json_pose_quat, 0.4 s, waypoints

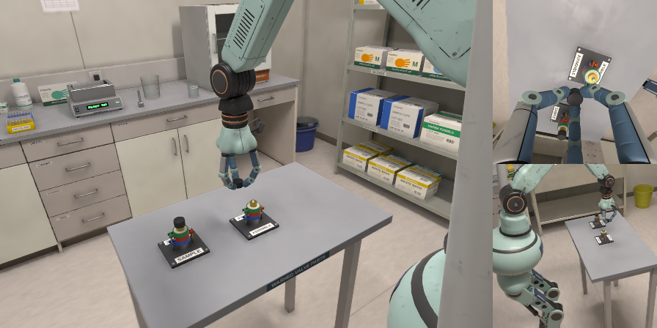R 477 106 121, 0 0 -100, -99 17 0, 18, tips 0 -17 145, 14 8 145, -16 9 146. Base. Camera -145 427 524, 78 -43 -45, -50 -86 -3
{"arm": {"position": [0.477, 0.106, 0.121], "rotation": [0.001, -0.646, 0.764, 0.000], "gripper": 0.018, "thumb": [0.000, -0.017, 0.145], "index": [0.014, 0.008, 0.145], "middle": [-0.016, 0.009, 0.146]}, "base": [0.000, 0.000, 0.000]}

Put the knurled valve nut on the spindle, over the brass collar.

{"arm": {"position": [0.447, 0.082, 0.106], "rotation": [-0.005, -0.717, 0.697, 0.003], "gripper": 0.004, "thumb": [0.000, -0.002, 0.138], "index": [-0.005, -0.002, 0.134], "middle": [0.003, -0.002, 0.135]}}
